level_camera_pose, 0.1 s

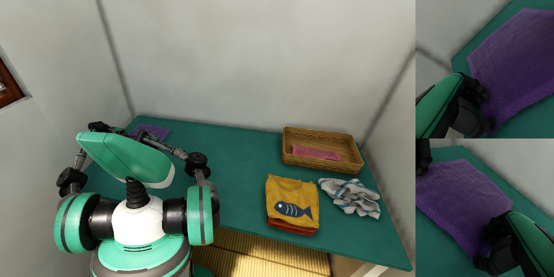R -385 834 953, -9 99 4, 15 -3 99, 33, tips 15 23 124, 21 71 125, 4 72 125, -13 72 122, -28 74 109. L -585 834 1038, 1 100 3, -36 3 -93, 34, tips 15 -23 124, 21 -71 125, 4 -71 125, -13 -72 122, -28 -74 109. Base. Camera 1651, -2 62 78, 100 4 0
R404708488491599504515497599033t500500500i500500500m500500500r500500500l500500500 L354709510501600503464503407034t500500500i500500500m500500500r500500500l500500500 B500500500

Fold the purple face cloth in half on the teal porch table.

R404710488491600504515498599032t501501500i500498500m500498500r500498500l500498500 L354710510501600503464503407033t501499501i500502500m500502501r500503500l500503500
